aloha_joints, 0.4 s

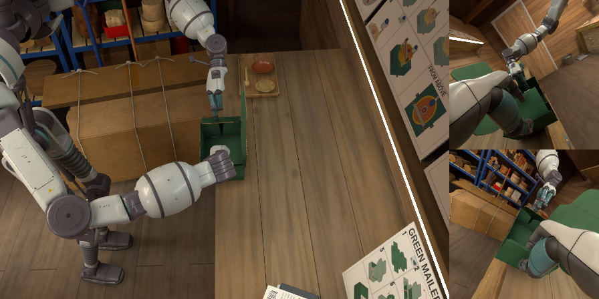R joints 54 40 -53 83 99 -67 -68, 666 -132 50, 1 17 -99, -3 99 17, 0, tips 22 46 152, 26 69 153, 9 56 78. L joints 92 51 -112 95 -25 31 90, 632 111 111, 5 -36 -93, -13 92 -36, 29, tips 22 -24 152, 22 -93 154, 9 -54 91. Torso joints 560. Base. Camera 826 -1171 1278, -9 68 -73, 100 8 -5
[1.604, 0.891, -1.953, 1.660, -0.438, 0.548, 1.568, 0.25, 0.022, -0.024, 0.152, 0.022, -0.093, 0.154, 0.009, -0.054, 0.091, 0.937, 0.691, -0.930, 1.451, 1.723, -1.168, -1.195, 0.00, 0.022, 0.046, 0.152, 0.026, 0.069, 0.153, 0.009, 0.056, 0.078, 0.560, 0.000, 0.000, 0.000]

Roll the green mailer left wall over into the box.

[1.483, 0.881, -1.851, 1.614, -0.369, 0.563, 1.453, 0.27, 0.021, -0.021, 0.154, 0.021, -0.096, 0.155, 0.009, -0.054, 0.091, 0.937, 0.685, -0.930, 1.438, 1.731, -1.174, -1.201, 0.00, 0.026, 0.076, 0.139, 0.029, 0.044, 0.141, 0.009, 0.055, 0.080, 0.559, 0.000, 0.000, 0.000]
